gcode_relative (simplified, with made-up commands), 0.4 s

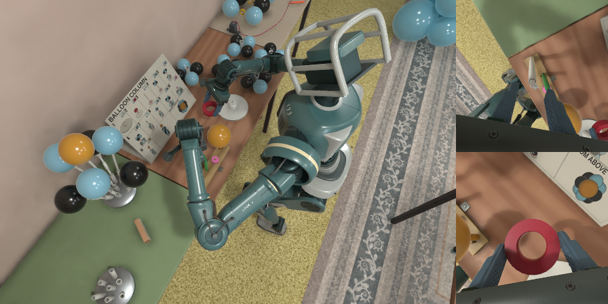R 461 5 123, 22 36 -91, 85 -52 0, 74. L 348 312 253, 0 -1 -100, 76 -64 1, 39. Base. Camera 54 639 1144, 21 -41 -89, -89 -46 0

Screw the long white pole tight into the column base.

T1 G91 G1 X-31.8 Y-79.7 Z-23.5 A-0.3 B0.0 C-5.2 S68.0
